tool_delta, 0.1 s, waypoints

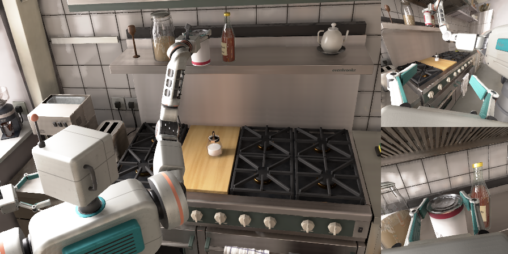R -9 556 1787, 36 -3 93, 93 0 -36, 90. L -685 965 1207, 88 7 46, 43 27 -86, 144. Camera 1252, -5 52 85, 100 9 0

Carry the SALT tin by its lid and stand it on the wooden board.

R498506436499501500490 L500500499500500500500
